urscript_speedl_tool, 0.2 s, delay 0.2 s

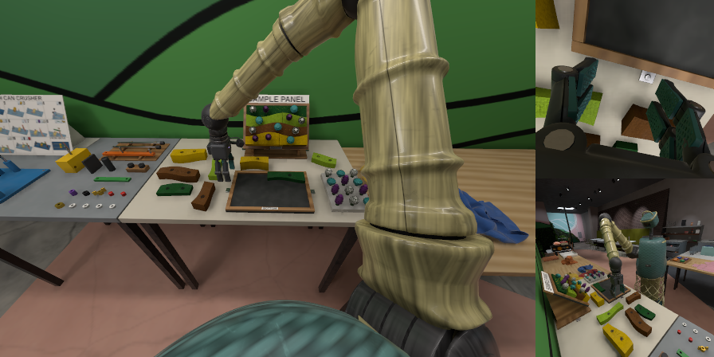R -171 463 575, 1 100 -1, -5 -1 -100, 71. Base. Head -28 41. Camera 535, 0 66 76, 100 0 0

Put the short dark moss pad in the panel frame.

speedl(in_tool([-0.283, 0.051, 0.001, 0.04, 0.00, -0.11]), a=5)
rq_move(93)
set_base([0.000, 0.000, 0.00])
set_head([0.00, 0.00])
